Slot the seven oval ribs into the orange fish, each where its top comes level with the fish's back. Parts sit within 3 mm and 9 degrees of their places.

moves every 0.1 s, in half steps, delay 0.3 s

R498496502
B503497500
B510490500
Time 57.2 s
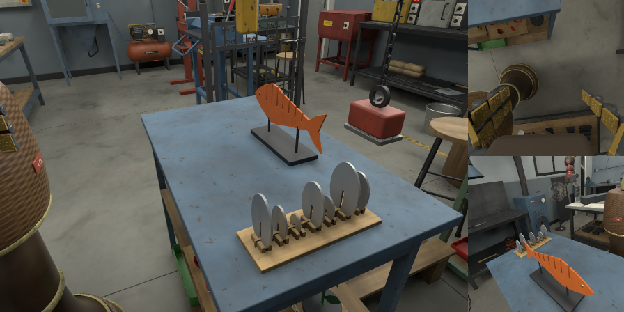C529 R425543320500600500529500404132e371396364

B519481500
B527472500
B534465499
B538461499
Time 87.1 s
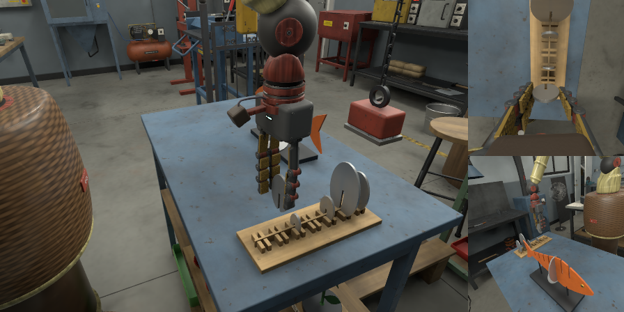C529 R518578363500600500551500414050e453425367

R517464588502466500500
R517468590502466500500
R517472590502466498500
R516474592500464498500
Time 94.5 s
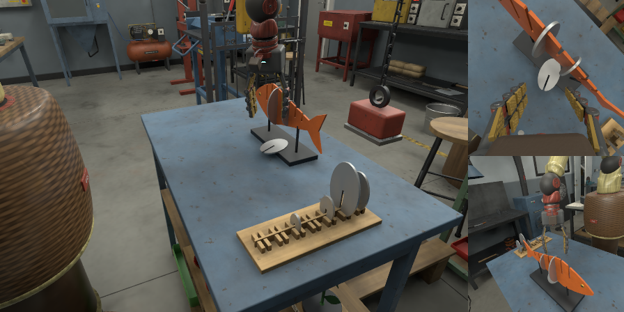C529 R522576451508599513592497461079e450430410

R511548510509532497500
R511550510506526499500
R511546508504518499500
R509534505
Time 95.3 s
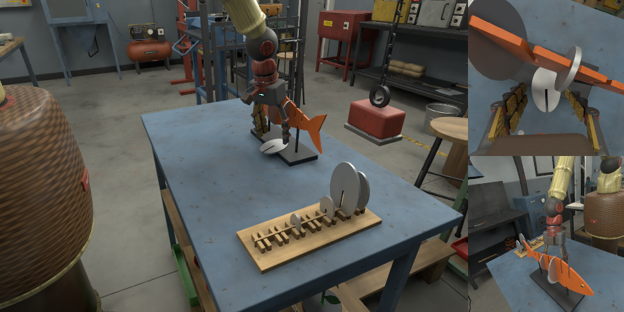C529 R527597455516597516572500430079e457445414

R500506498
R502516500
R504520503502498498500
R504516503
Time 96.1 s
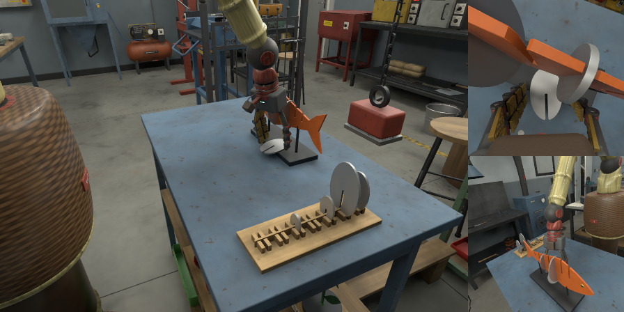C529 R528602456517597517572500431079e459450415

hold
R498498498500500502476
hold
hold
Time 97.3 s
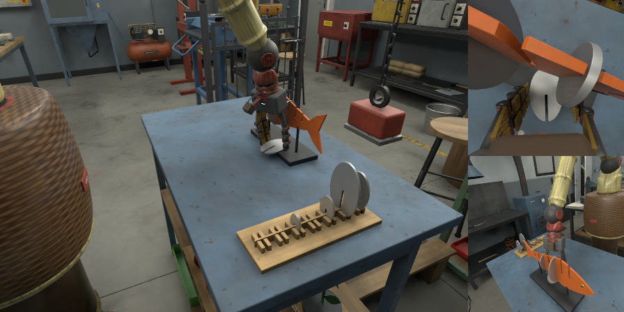C529 R528603456517597517572499431068e459451416

R489482490
R482474473
R474470456500496500500
R471472441500482500500
R475476437500470500500
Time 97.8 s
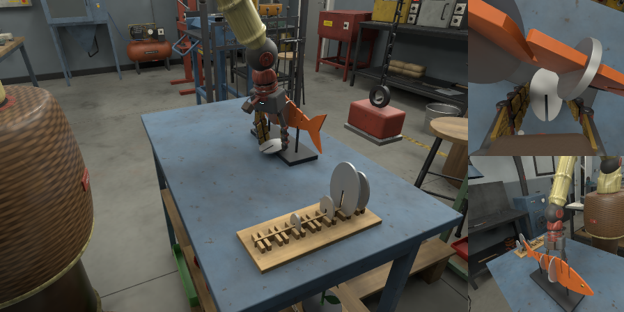C529 R527601455516597517572500431068e458450415

R478482434500464500500e504490458
R480488434500462500500e508494459
R482490434500462500500
R482490432500462500500
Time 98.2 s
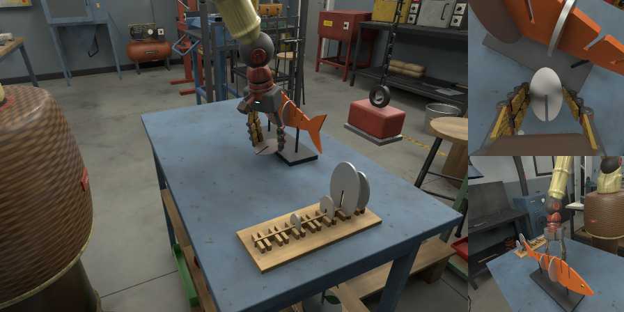C529 R521597443514597520582500442068e456443408

R484488431498462500500
R486488431498462500500
R488492431500462500500
R488494431500462500500
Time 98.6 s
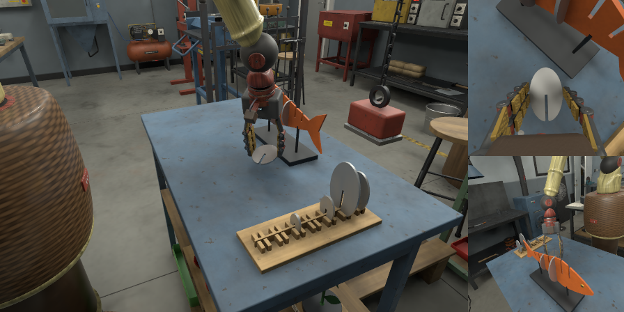C529 R518596431509597523593500464068e455441398

R488494431500462500500
R490492432498462500500
R493494430498464500500
R493494430500464500500
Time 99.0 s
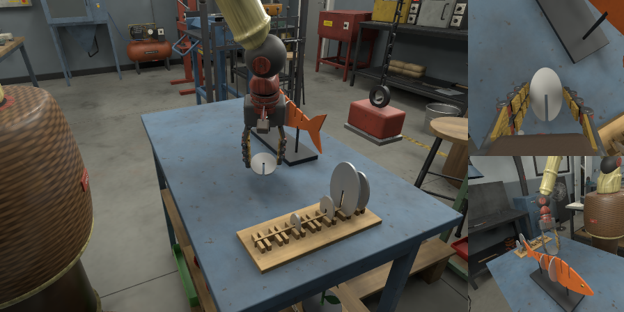C529 R516594415501597524600500495068e456440389

R490496432500462500500
R490496432500462498500
R492496432498462498500
R492496432498464500500
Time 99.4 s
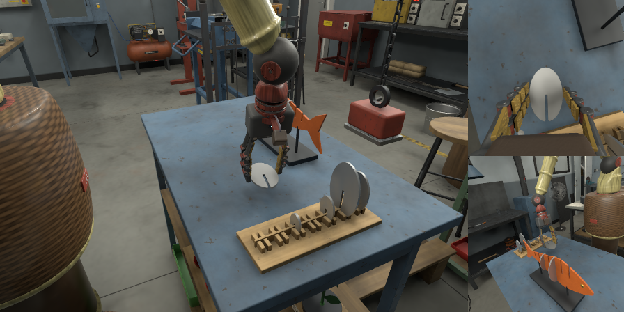C529 R514594401495597524598500522068e457441380

R492498434498464500500
R492498434500462500500
R492498432500462500500
R492498432498464500500
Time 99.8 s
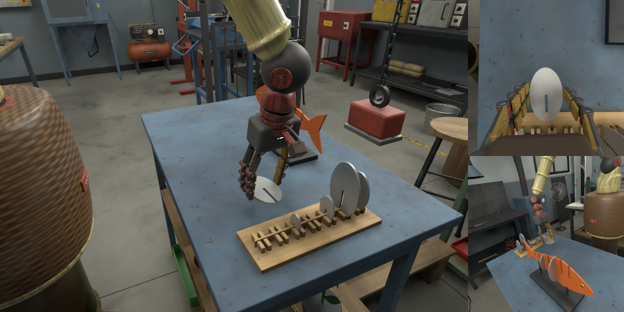C529 R513594386489597522588499548068e458442373

R490500434498464500500
R490498434498462500500
R488500435500462500500
R489500438500466500500
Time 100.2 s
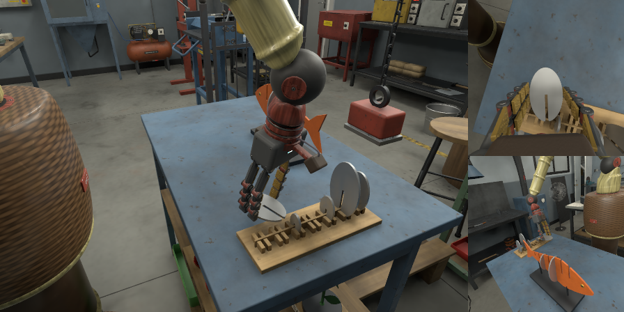C529 R512595372484597518571499570068e459443366

R490500450498478500500
R491498464
R494496485
R496494497500500500500
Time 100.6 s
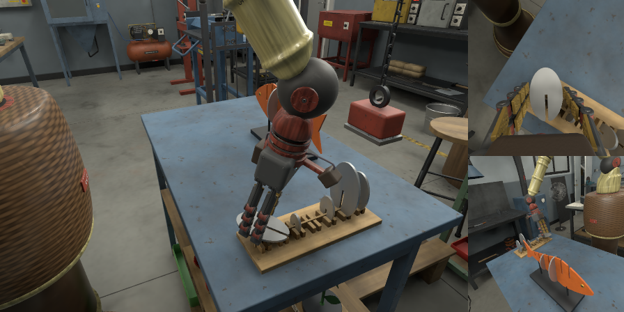C529 R510596358479597514551499586068e460445359

hold
R498496502
hold
hold
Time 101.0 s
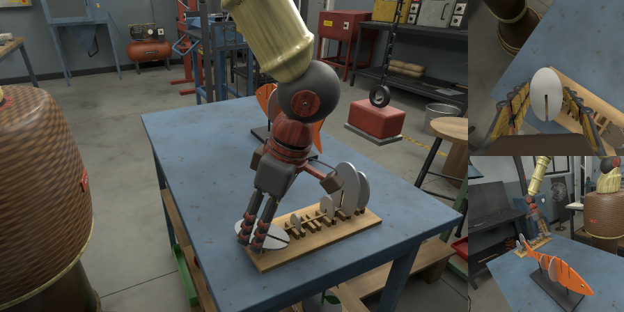C529 R509596355479597513549499587068e459445357

hold
R497496504
hold
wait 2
R496504501
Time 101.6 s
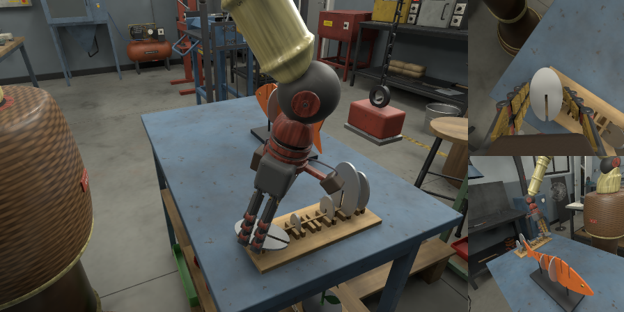C529 R509596355479597513549499587068e459445357

R494512501
R493514503
R498508502498500498500
R498502502
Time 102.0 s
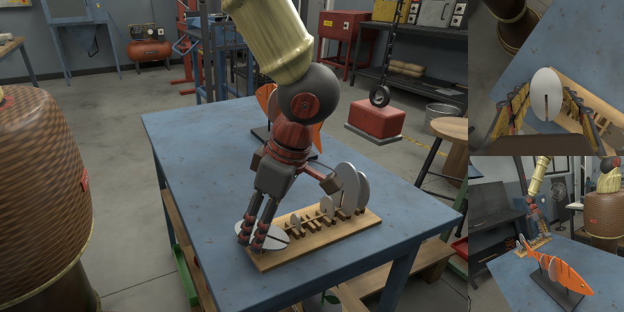C529 R509597355479597513549499587068e460446357

hold
hold
hold
R498496500500500500519
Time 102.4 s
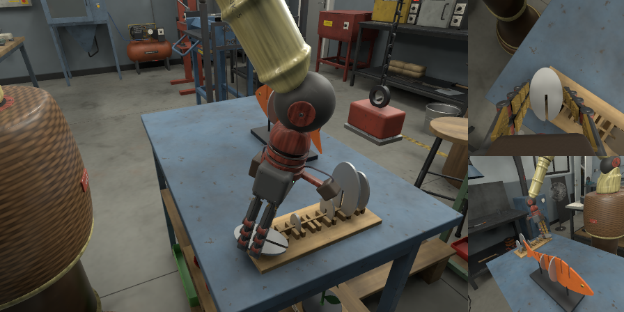C529 R509599355480597512549499587068e460448358

hold
R498496502
hold
hold
hold
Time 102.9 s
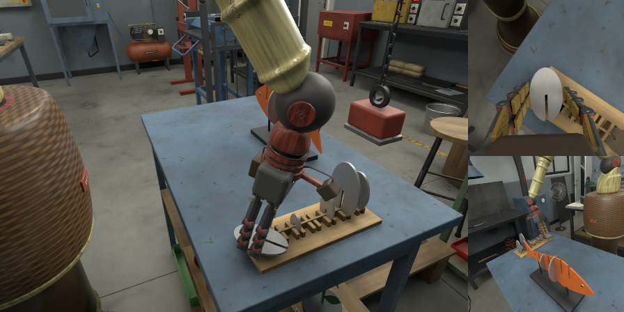C529 R509600355480597512549499587068e460448357

hold
hold
R498490502496500497500
R498476502491498495500
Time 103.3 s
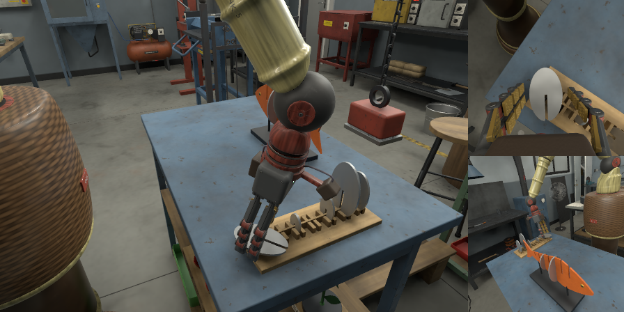C529 R509599355480597512549499587087e460448358

R495468503483498489500
R493470505474498482500
R493478505471500477500
R495482505469500475500
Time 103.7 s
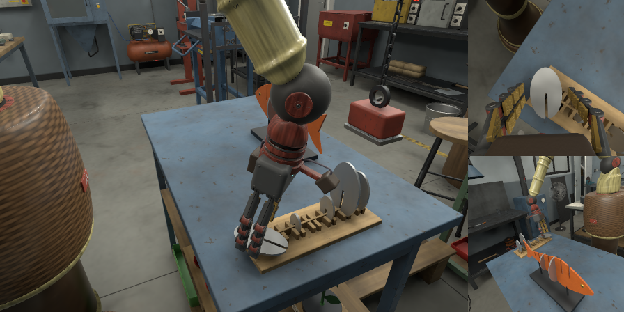C529 R509597355482598508549502587087e459445359

R495486503471500475500
R495488503474500474500
R495490503476502472500
R493492505478502470500
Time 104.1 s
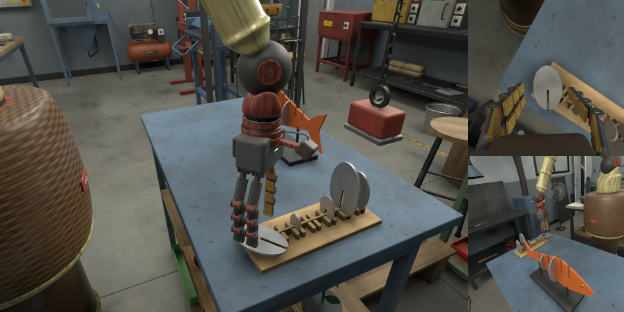C529 R508593356499599487549512586087e452437367

R493494503479502468500
R493496503479500468500
R496500501481500469500
R496502499481500467500e449544518
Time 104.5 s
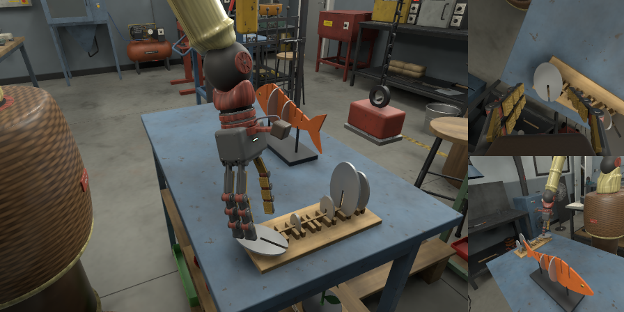C529 R507592357519594471553515583087e441437374

R494502497481500467500
R496504499483498467500
R496504499485498465500
R496508499485496465500e533526523
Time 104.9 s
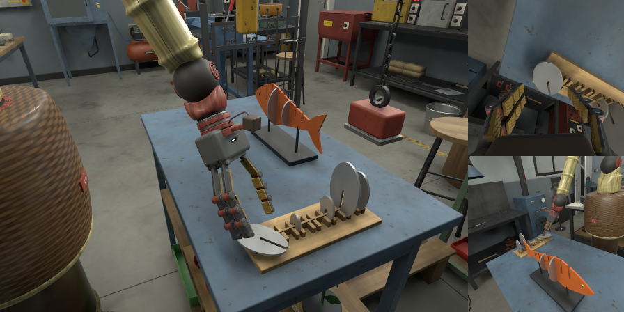C529 R507592357539582459556514582087e426445378

R496508499485496465500e536538526
R498506500485494463500e535550524
R494510497485494465500e535558522
R494508497485494465500
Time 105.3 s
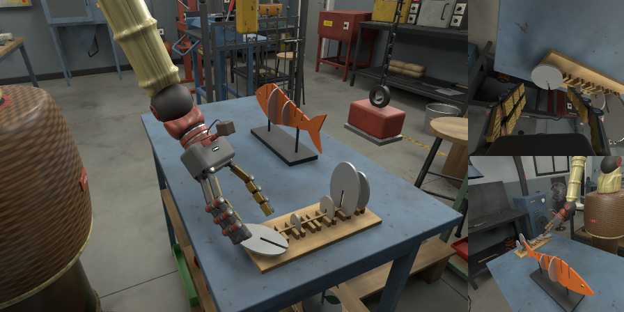C529 R506594357558566452557509582087e426451382

R496508497485492465500
R497508495483492465500
R497510495485492467500
R497510495485492469500
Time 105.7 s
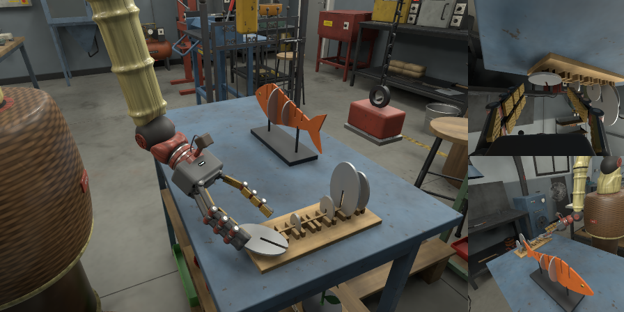C529 R506596358574544449555504584087e432462387

R496508497490494476500e543564511
Re535532509
R498498498
hold
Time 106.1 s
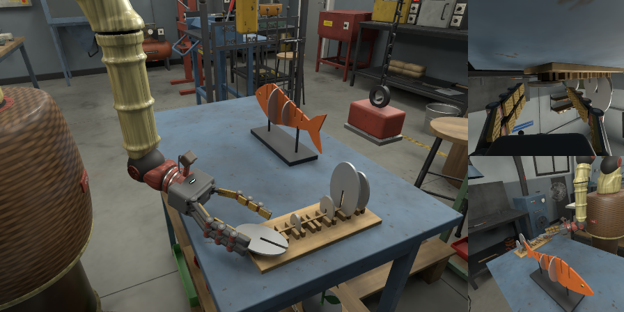C529 R506599357585521451550501587087e437478389

hold
hold
hold
R501498496
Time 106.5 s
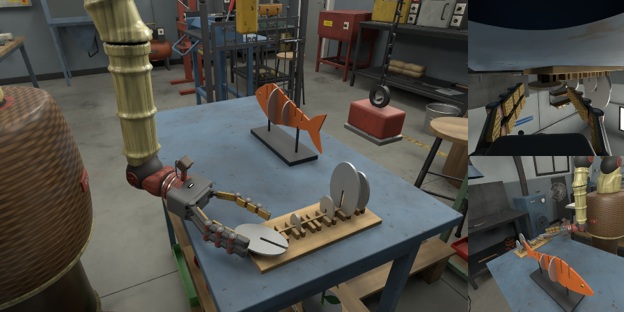C529 R506599357585518451550500587087e441482390

R501498496
hold
hold
R503504496
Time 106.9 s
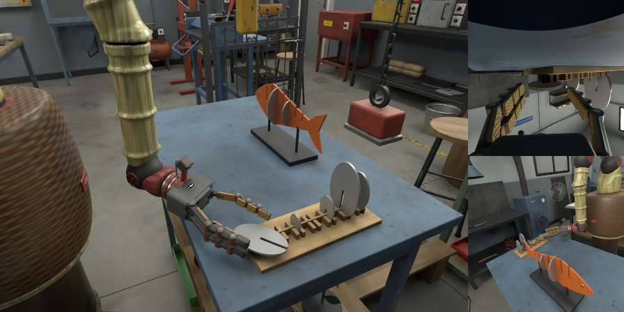C529 R506599357585518451550500587087e441482390

R505510495
R507512493e520516499
R507508495e526510502
hold
hold
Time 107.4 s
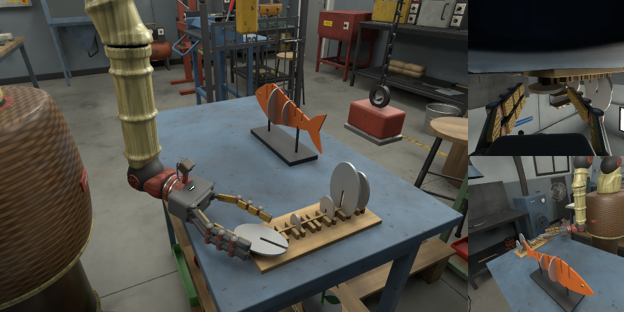C529 R506601357585518451550500587087e442484389

hold
R498496498500500500468
hold
hold
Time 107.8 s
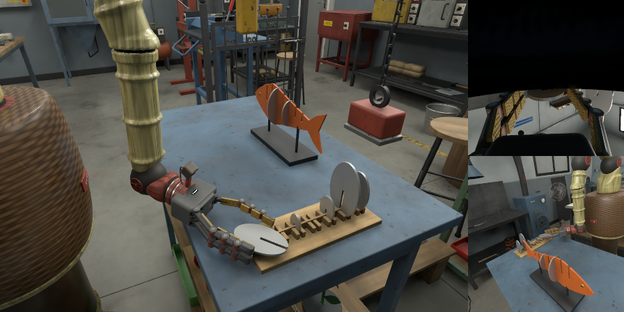C529 R507602356585518451550500587087e445485389

hold
hold
hold
hold
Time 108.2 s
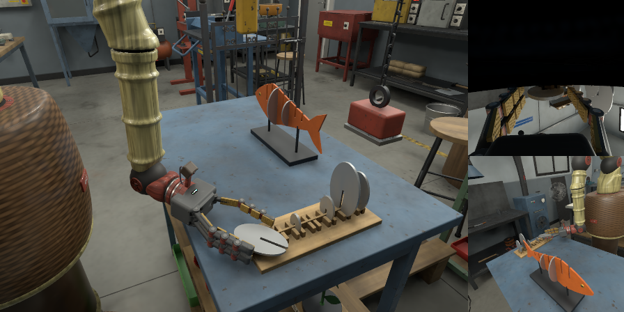C529 R507602356585518451550500587087e445485389

hold
hold
hold
hold
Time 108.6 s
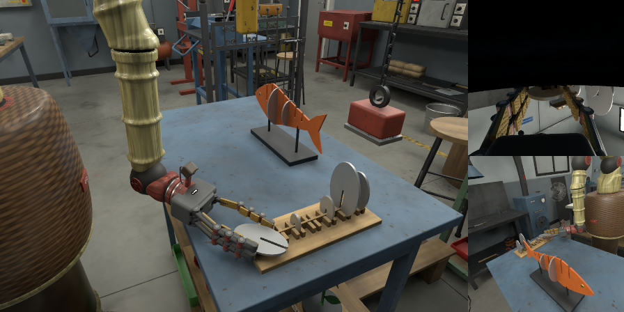C529 R507602356585518451550500587068e445485389

hold
R498480500
R498460502502500500500
R502432510509504505500
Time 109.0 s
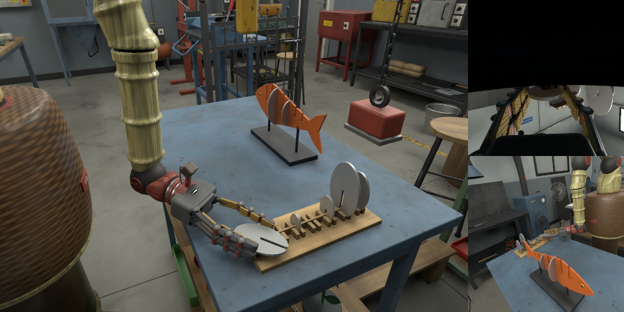C529 R507602356585518451550500587068e445485389

R503414523516508513500
R507406546522510518500
R508414566523512522500
R512424581525512524500
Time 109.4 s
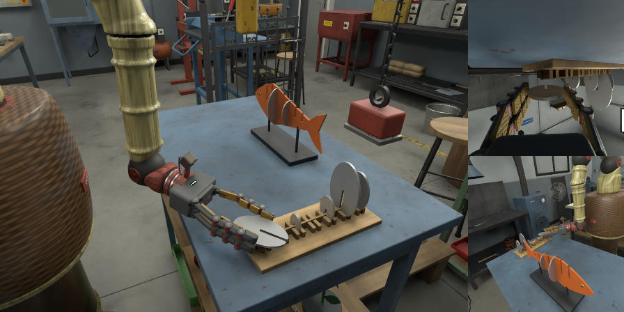C529 R507595357585521451550499586068e443476390

R515432589527512524500
R514440593527510522500
R514444595529510523500
R513446597529510525500
